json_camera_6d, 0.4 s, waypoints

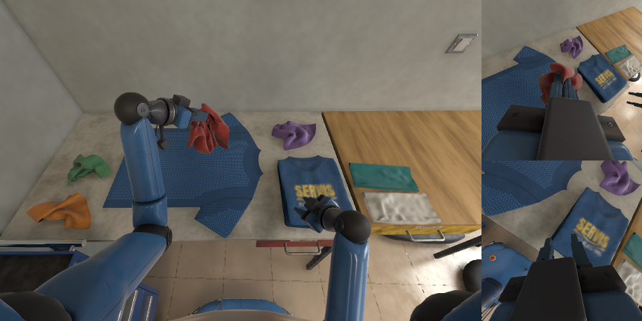R 206 150 710, -21 -1 98, 69 -71 15, 36. L -120 -140 668, 53 -12 84, 76 51 -41, 6. Base. Head 0 52. Camera 1650, 0 -62 -78
{"right": {"position": [0.206, 0.150, 0.710], "rotation": [-0.692, -0.705, -0.156, 0.690, -0.709, 0.148], "gripper": 0.036}, "left": {"position": [-0.120, -0.140, 0.668], "rotation": [0.378, -0.851, -0.364, 0.758, 0.511, -0.407], "gripper": 0.006}, "base": [0.000, 0.000, 0.000], "head": [-0.001, 0.902]}

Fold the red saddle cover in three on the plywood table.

{"right": {"position": [0.205, 0.150, 0.709], "rotation": [-0.693, -0.705, -0.153, 0.689, -0.710, 0.148], "gripper": 0.036}, "left": {"position": [-0.118, -0.146, 0.666], "rotation": [0.378, -0.851, -0.365, 0.756, 0.512, -0.408], "gripper": 0.003}, "base": [0.000, 0.000, 0.000], "head": [-0.003, 0.903]}
